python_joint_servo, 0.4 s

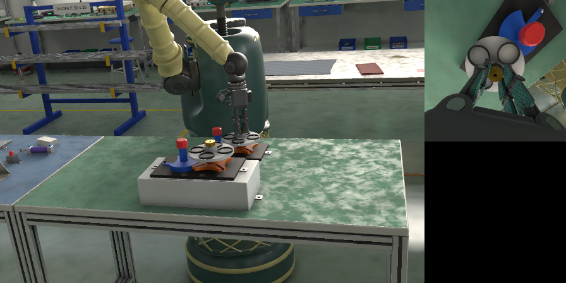R joints 151 14 36 119 143 49 143, 589 -28 99, 0 0 -100, -100 -1 0, 25. Torso joints 506. Base. Camera 2404 -279 721, -94 7 -34, 11 99 -9
arm.servo_j([2.630, 0.237, 0.621, 2.081, 2.501, 0.851, 2.504])
arm.gripper.move(0.025)
torso.move(0.506)
base.move(0.000, 0.000, 0.000)

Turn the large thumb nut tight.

arm.servo_j([2.579, 0.301, 0.687, 2.081, 2.403, 0.906, 2.244])
arm.gripper.move(0.041)
